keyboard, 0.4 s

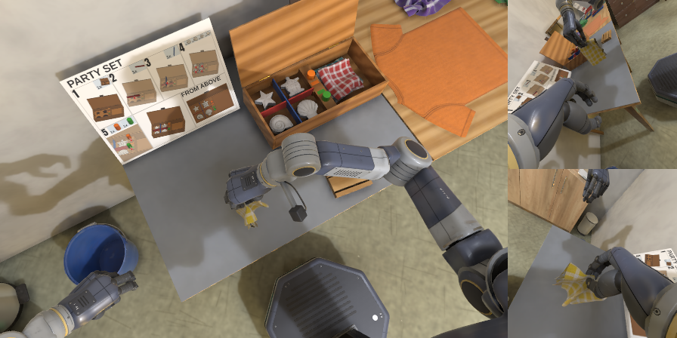R -33 766 174, -3 100 -1, -97 -4 -23, 0, tips 16 41 122, 23 57 124, 6 56 123, -10 43 56, -22 42 51. L -310 773 -37, 9 99 10, -69 13 -71, 29, tips 14 -25 124, 24 -69 125, 7 -69 125, -10 -40 66, -21 -39 59. Base. Camera 946, -1 95 32, 100 1 0

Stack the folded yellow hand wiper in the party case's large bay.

R> d43 r17 w39 e6 j1
